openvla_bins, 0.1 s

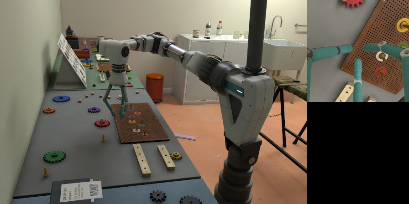R -157 56 1265, -4 93 37, 97 -5 23, 24, tips 0 -18 200, 16 9 199, -16 9 200. Base. Camera 625, 6 -93 -37

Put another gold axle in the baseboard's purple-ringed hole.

119 135 114 128 128 128 34 128 128 128 128 128 128 128 128 128 128 128 128
